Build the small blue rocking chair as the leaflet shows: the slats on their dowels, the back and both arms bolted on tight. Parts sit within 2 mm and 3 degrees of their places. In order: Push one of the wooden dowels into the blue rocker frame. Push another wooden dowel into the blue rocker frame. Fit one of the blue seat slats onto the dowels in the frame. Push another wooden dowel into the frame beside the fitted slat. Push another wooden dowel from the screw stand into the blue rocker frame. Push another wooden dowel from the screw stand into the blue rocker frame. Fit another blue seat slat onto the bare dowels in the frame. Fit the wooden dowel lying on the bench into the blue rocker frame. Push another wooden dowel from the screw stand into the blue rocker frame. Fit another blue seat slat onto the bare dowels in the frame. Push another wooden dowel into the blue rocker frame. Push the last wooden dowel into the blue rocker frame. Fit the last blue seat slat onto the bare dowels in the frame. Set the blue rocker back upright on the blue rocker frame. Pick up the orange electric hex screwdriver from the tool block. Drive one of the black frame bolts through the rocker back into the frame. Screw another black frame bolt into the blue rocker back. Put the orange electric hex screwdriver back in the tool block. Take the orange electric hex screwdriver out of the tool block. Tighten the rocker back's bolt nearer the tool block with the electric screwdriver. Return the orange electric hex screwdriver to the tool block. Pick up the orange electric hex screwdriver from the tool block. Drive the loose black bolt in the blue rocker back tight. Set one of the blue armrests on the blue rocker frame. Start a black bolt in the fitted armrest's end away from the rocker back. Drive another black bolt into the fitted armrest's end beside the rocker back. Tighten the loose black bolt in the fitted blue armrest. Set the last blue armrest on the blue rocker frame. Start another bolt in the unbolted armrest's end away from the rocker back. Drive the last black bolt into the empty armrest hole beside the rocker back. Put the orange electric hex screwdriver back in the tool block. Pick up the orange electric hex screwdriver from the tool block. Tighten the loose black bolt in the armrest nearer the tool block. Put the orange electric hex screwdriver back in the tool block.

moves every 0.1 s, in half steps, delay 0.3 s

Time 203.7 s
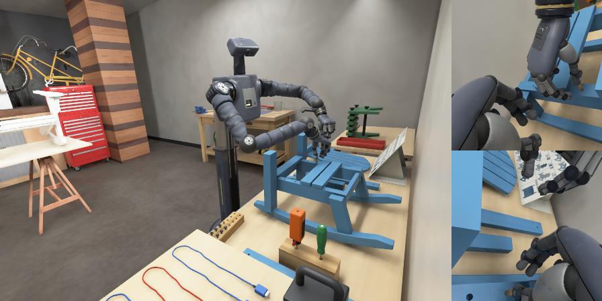C518 R621607534501600500594499533017t514530625i524563625m506562625r490540566l479539560e522576510 L637588557501598483492517598017t515469624i524438625m506437625r490460566l479461560e640530667

R499556499
R500556497t502503501
R499554496t503504501
R499542496
R499524496
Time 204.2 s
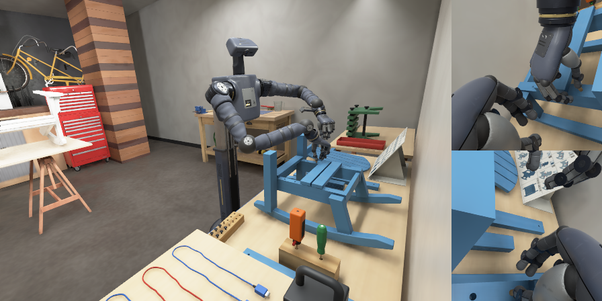C518 R621610535501600499594499533019t513529623i524563625m506562625r490540566l479539560e523576511 L636588557502598483492517598017t515469624i524438625m506437625r490460566l479461560e640530667

R500504497t504504501
R501478499t504503501
R500460500
R499454501t501501500
R497470500t498498499
